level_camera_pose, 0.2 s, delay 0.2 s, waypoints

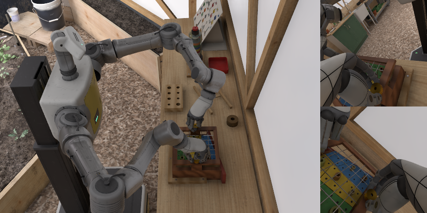R 67 1132 877, 1 100 0, 99 0 14, 18, tips 16 34 134, 27 68 135, 7 68 135, -12 47 60. L 79 1131 1065, 0 100 0, 66 0 76, 18, tips 16 -34 133, 26 -69 135, 7 -67 135, -11 -47 60. Base. Camera 1268, -5 69 73, 100 7 0
R517783469501600500599500514018t500500500i500500500m500500500r500500500 L520783516500600500566500576018t500500500i500500500m500500500r500500500 B500500500

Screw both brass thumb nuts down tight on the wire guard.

R517783469500600500597500477003t501526491i497487495m499491496 L520783516500600500589500545004t499474490i497516494m499510496
